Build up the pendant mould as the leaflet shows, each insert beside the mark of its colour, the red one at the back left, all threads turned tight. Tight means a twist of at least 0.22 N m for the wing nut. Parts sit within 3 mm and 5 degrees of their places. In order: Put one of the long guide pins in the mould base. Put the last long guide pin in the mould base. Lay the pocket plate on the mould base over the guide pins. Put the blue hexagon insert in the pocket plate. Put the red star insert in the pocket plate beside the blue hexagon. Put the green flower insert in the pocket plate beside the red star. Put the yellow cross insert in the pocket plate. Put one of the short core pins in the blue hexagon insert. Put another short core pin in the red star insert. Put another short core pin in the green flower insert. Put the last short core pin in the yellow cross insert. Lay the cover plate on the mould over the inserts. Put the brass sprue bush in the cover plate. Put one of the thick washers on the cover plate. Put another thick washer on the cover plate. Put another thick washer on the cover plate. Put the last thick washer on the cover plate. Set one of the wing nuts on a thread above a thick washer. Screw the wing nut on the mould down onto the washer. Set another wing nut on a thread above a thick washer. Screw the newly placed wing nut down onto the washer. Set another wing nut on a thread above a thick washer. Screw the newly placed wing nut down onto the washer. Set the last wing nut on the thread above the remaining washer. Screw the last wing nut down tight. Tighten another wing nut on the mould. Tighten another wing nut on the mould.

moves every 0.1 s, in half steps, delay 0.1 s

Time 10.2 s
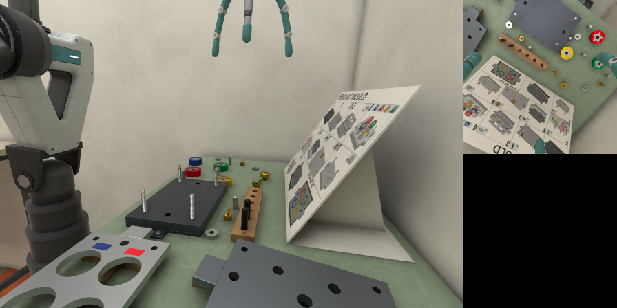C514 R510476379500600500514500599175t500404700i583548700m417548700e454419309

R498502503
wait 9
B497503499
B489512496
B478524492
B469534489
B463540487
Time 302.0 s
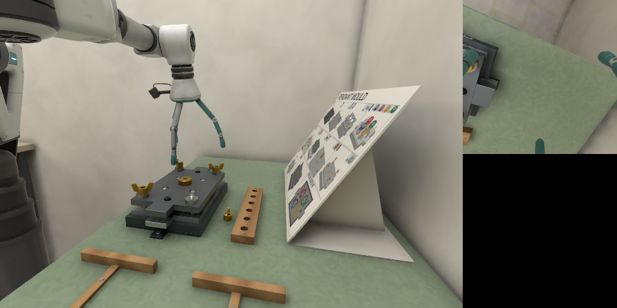C514 R473539420506599516534483592175t500400698i584548699m417548700e435473324

R581500463501566498500
R575500450501568498500t500505501
R562500442501562498500t500505501
R551500435499558497500
R543500430498550496500t500505502e483498473
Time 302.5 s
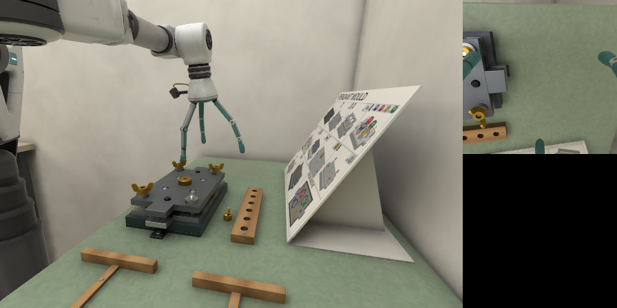C514 R488539413512599512574483565175t500403699i584548699m417548700e434474323

R536500430498542496500e482496472
R526500443497524498500t500505502
hold
R510502469495492497500
hold
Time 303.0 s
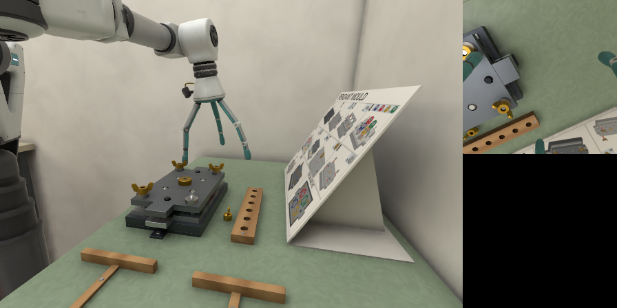C514 R493539405515598509590482539175t500404700i584548699m417548700e432473320

Rt500504501
hold
R503504483
R496502495t500503501
R491504506
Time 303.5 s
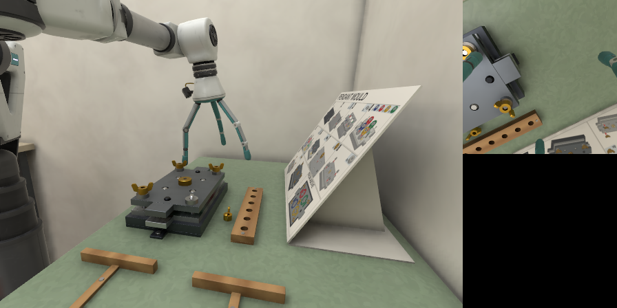C514 R493539405516598509591482538175t500405700i584548699m417548700e432473320

R488504516
R486496519t500501500
R484478518
R485456517t500498500
R488440512t500497500
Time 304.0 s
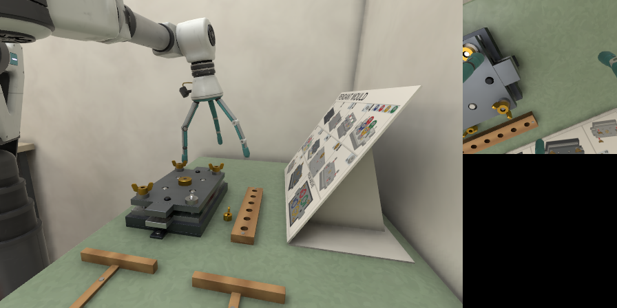C514 R491536407516598508588482544175t500406700i584548699m417548700e434472322

R493446507t500498499
R495466504
hold
hold
hold
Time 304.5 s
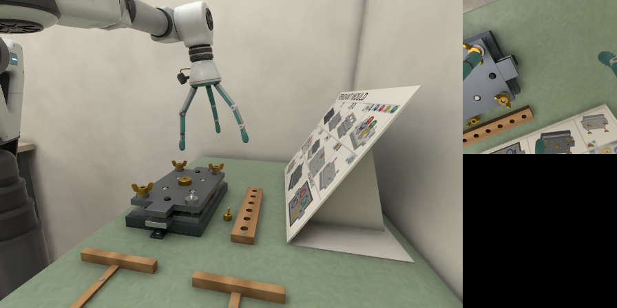C514 R490529409516598508587482545175t500404699i584548699m417548700e434470323

R497472498
R498448487497500501500e497478498
R505450447493500503500e483476478
R510472399489502507500
R516492360485502509500
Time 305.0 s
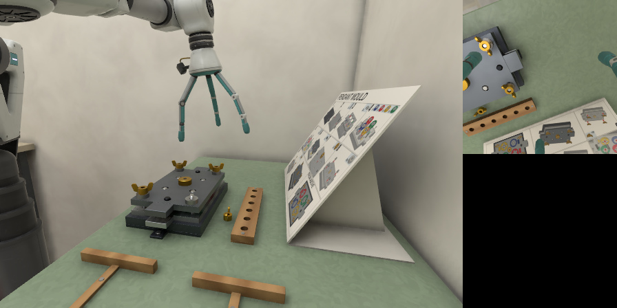C514 R491522401514599505588485546175t500404699i584548699m417548700e432466320

R518498344482502510500
R517500342482500510500
R516500343481500512500
R516500343479502511500e468500464
R516502343479502511500
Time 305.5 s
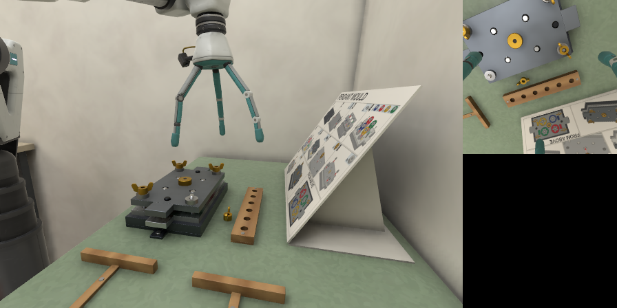C514 R495522366506600493589498546175t500404699i584548699m417548700e424468310

R515510345480502509500
R514530351482500510500
R512568376484500507500
R509598409488502504500
R504606448492500502500
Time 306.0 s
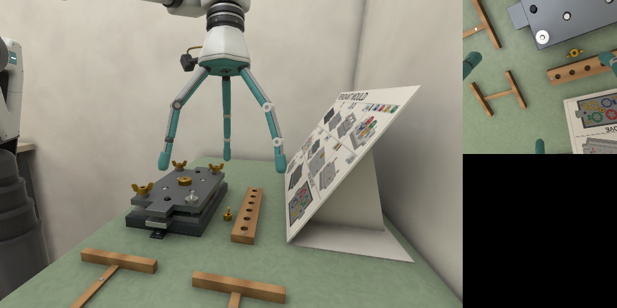C514 R498531336500598481589509545175t500404699i584548699m417548700e419471304

R500594477
R499560495
hold
hold
hold
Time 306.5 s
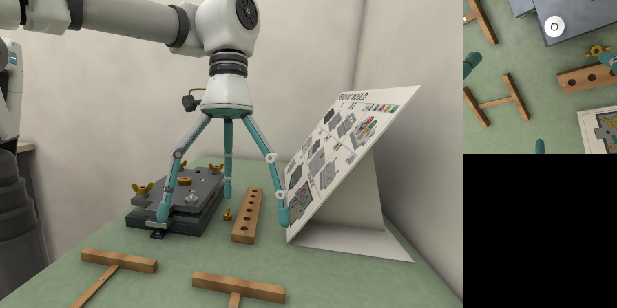C514 R499543333499598479589510545175t500404699i584548699m417548700e418475303

hold
R496518502
R498536503
R496550502
R499548502e503506502
R497534501
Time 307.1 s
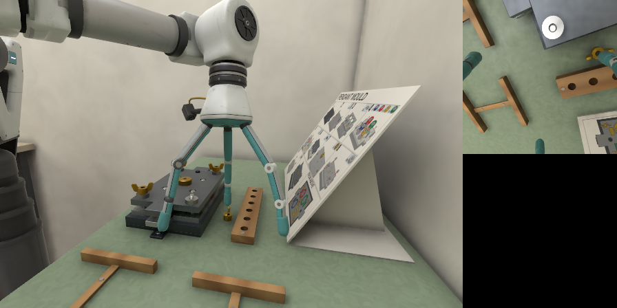C514 R499549333499598479589510545175t500404699i584548699m417548700e418476303

R497516501
R492504490
R487504478
R486502470i499499501
R483502466
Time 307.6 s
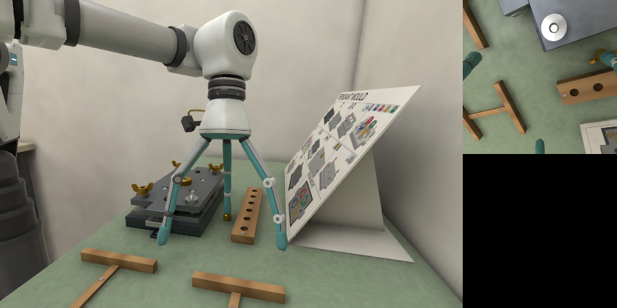C514 R498552331500598480589510545175t500404699i586551698m417548700e416476301

R483502466i496497502
R483502466i496497502
R484502465i495496502
R484502465
R484502465i494495503
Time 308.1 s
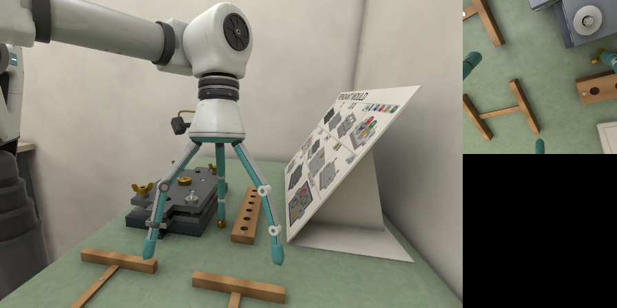C514 R495552324500598480589509545175t500404699i585550699m417548700e412476298

R483502466
R483502466
R483502466i495496502
R483502466
R483502466
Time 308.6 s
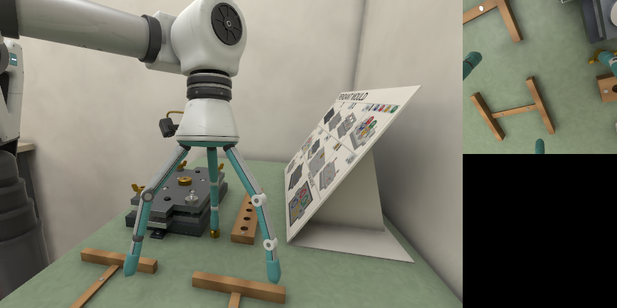C514 R493552317500598480589509545175t500404699i583548700m417548700e407477294

R482502463
R485500467
R489486477
R493468489i497498501
R497454501i501501500
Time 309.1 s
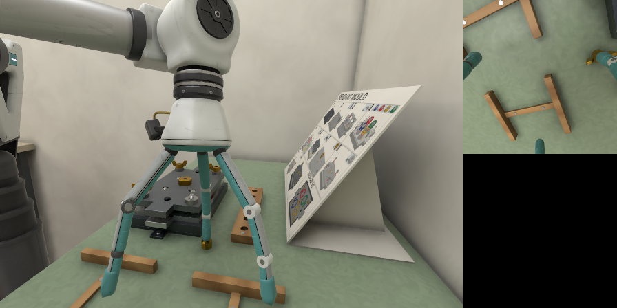C514 R490551310499598480589510545175t500404699i580545701m417548700e404477292

R498452503i503503499
R498466503
R496482502i502501499
hold
hold
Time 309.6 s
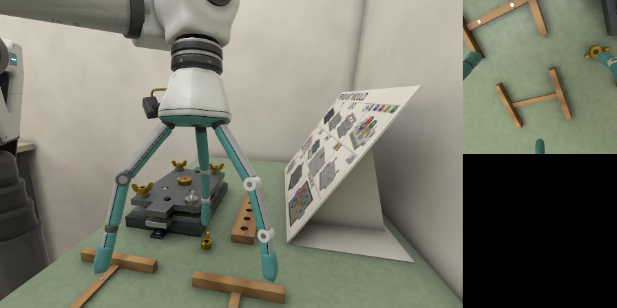C514 R490544311500598479589510545175t500404699i583548700m417548700e404476292

hold
R499492509502486504500t500504500i498499500m502499500
R498486518504470505500t500509500i493496500m507496500
R499486528506452509500t500513500i490495500m510494500
R498492534508440510500t500512500i491495499m509495499
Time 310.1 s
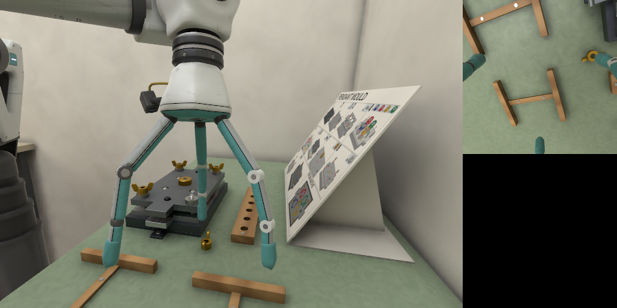C514 R490542313500598481581511558161t500414699i576544700m424544700e404476292

R499496537510434511500t500512500i491495499m509495499
R500498538510430511500t500512500i490494500m510494500
R499500537511430509500t500512500i489494500m511494500
R499500537511430509500t500512500i489494500m511494500
R498500538510430506500t500512500i490494500m511494500e506492501
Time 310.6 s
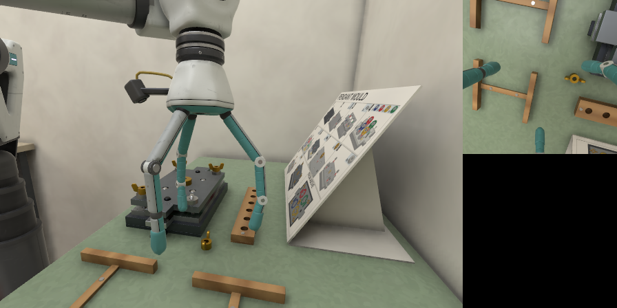C514 R490542321500599488542511590121t500435699i559534699m441534699e405476293

R499498539510430506500t500512500i489494500m511493500
R499498539511428505500t500512500i489494500m511493500
R500500538510428504500t500512500i489494500m511494500
R499506537511428502500t500512500i489494500m511494500
R499512537509432501500t500512500i490494500m511494500
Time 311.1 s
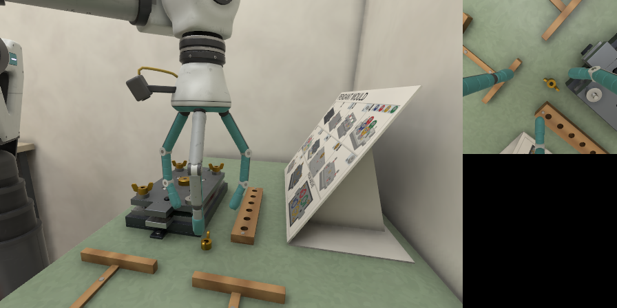C514 R491542330500600496490504599080t500455699i541524699m459524699e407475294

R498530529509446501500t500512500i490494500m510494500
R499546521506464501500t500512500i490494500m510494500
R496542510503480499500t500512500i490494500m510494500
Rt500505500i490494500m510494500
Rt500505500i496497500m504498500
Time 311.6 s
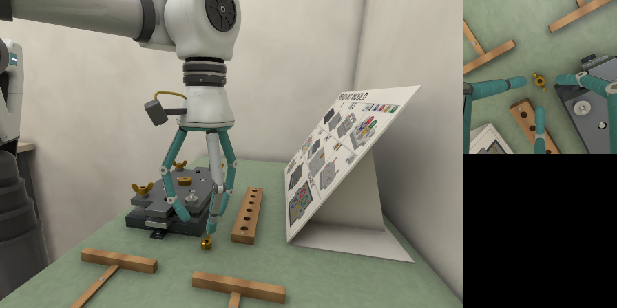C514 R491549334500600500464500593043t500474699i525515699m476514699e407476294

R496500502500500500500i496497500m504498500
Rt500505499i494497499m506497499
R499500502t500516495i478488493m522487493
Rt500502500i498499500m502499500
R497510501t500494502i506503502m493504502
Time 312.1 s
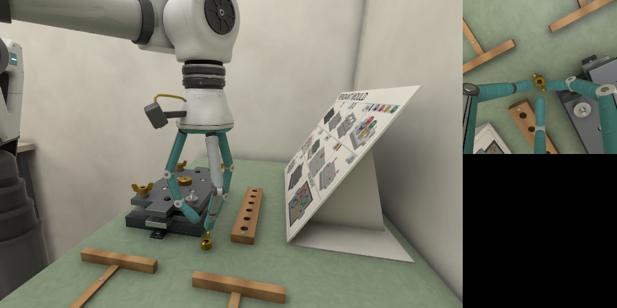C514 R491549334500600500464500593010t500486697i509506696m491505696e407476294

R499532502
R497550501
R499558502
R497548501
R497530501
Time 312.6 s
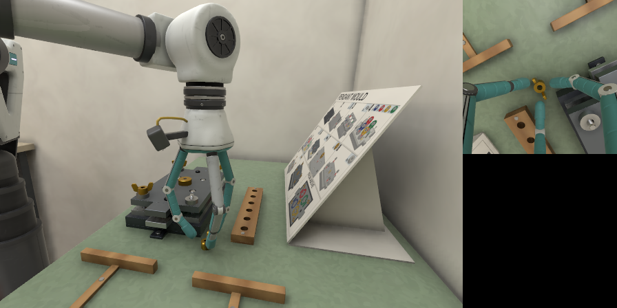C514 R491558334500600500464500593033t500477699i520511699m480512699e408477295

hold
hold
hold
Rt500503500i498499500m501499500
Rt500505500i494496500m506496500
Rt500505500i497498500m508495500
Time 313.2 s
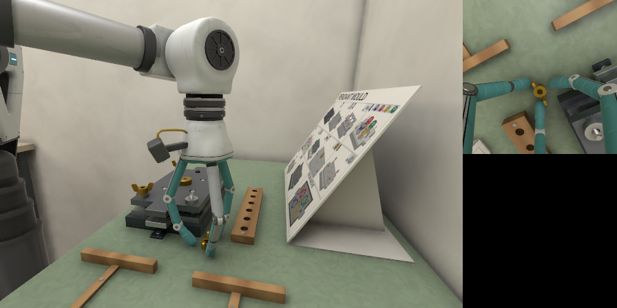C514 R491559334500600500464500593028t500480699i517510699m482510699e407478294

Rt500505500i496498500m503498500
Rt500501500i500501500
Rt500507498i491495498m508496498
Rt500513496i483490494m517490494
Rt500517494i479487491m521488491
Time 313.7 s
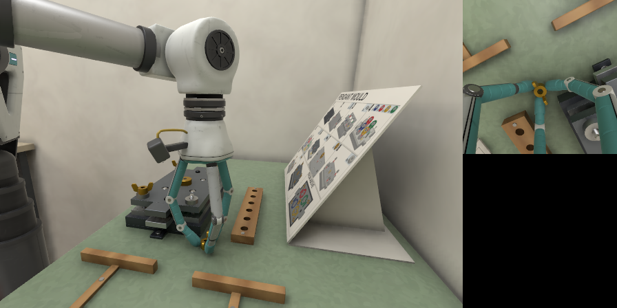C514 R491559334500600500464500593013t500487698i512507699m489506698e407478294

R497494501
R497472501
R499442502
R498402503500502500500
R492378509500506500500m517489492
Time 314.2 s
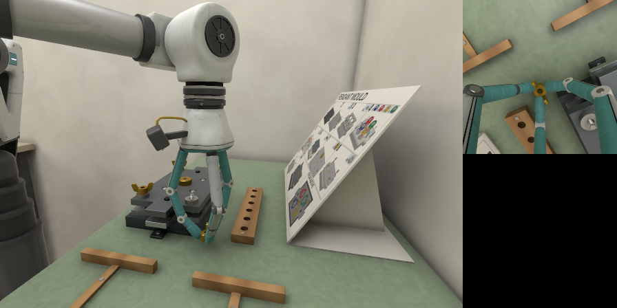C514 R491551334500600500464500593012t500487698i511507698m490506698e407476294

R479382539500524500500
R463410569500542500500e510482506
R459450583500548500500e512484507
R463482576500544500500
R475500548499528502500
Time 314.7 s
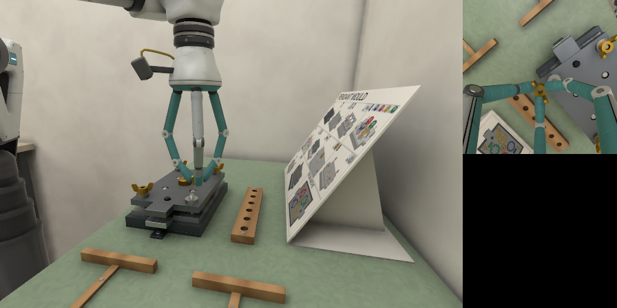C514 R485534346501600500488500599012t500487698i511507698m490506698e408473295

hold
R493502507502504501500
hold
hold
hold
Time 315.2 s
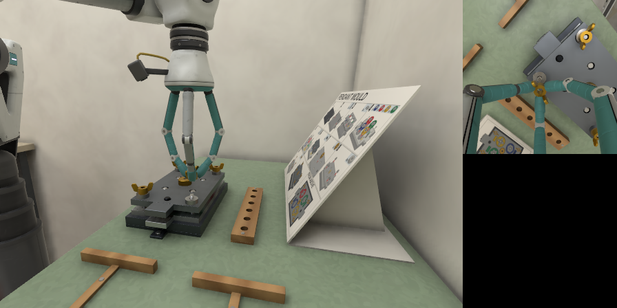C514 R484535348500600500495500600012t500487698i511507698m490506698e409473295

R497514501
R497526498
R495536497
R496538500t500514495i481487491
R496532500
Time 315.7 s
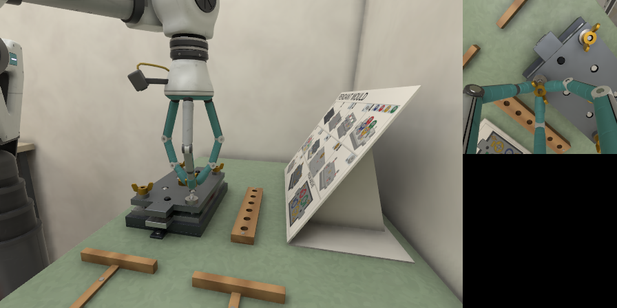C514 R484540348500600500494500600012t500487698i511507698m490506698e408474295

R497526501500506500500
R497514501500538500500
R497506501500572500500
R497502501500598500500
R497502501500606500500m515489493
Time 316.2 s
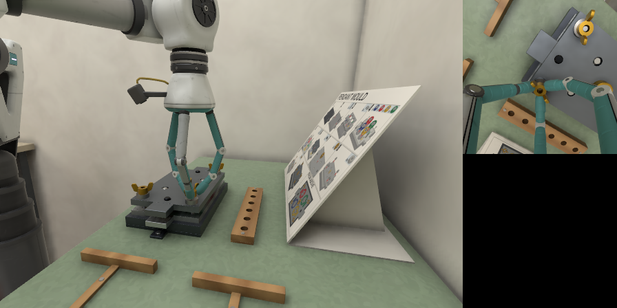C514 R484543348500600500527500596011t500487698i512506698m491506698e408475295

R497500501500610500500
R497500501500610500500
R497500501500612500500
R496500500500606500500e499494497
R497500501500576500500
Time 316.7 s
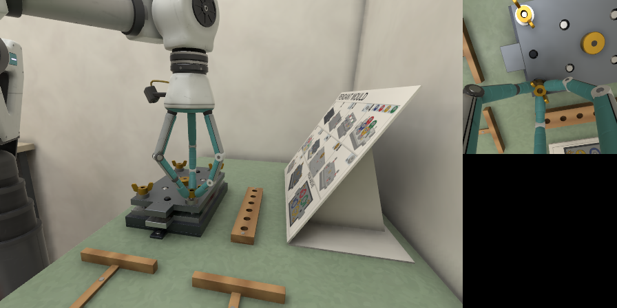C514 R484543348500600500588500547011t500487698i512506698m491506698e408475295

hold
hold
R496500502
Rm514488493
hold
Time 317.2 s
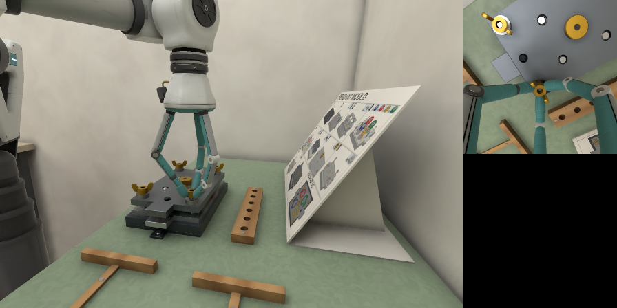C514 R484543348500600500595500531011t500487698i512506698m491506698e408474295

Rt500507498i490494496m507494497
Rt500501500i500499500m501500500
Rt500499500i501500500m500501500
Rt500498500i501500500m499501500
Rt500498500i501501500m499501500
Rt500497500i502501500m498501500
Rt500490500i508505500m490505500
Rt500482501i512508501m485508501
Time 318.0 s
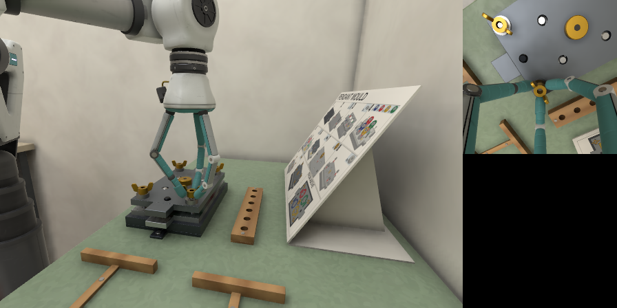C514 R483543348500600500595500531024t500481698i517509699m486509698e408474295

Rt500480501i515509501m483509501
Rt500483501i515509501m484509501
Rt500485500i515509500m484509500
Rt500485500i515509500m484509500
Rt500484500i515509500m485509500
